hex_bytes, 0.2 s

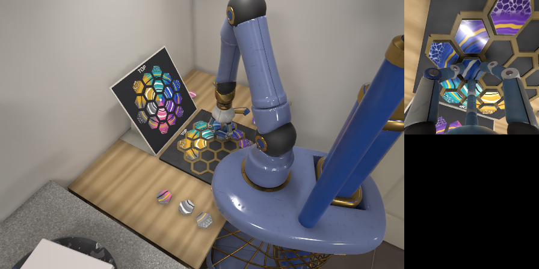R 77 849 791, 0 100 1, -51 1 -86, 34, tips 0 -24 147, 23 13 147, -22 13 147. Base. Camera 892, -1 74 67, 100 1 0

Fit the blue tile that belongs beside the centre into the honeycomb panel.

7FF7FE827800800800DD380079A81F86683882E78E83882D800800800
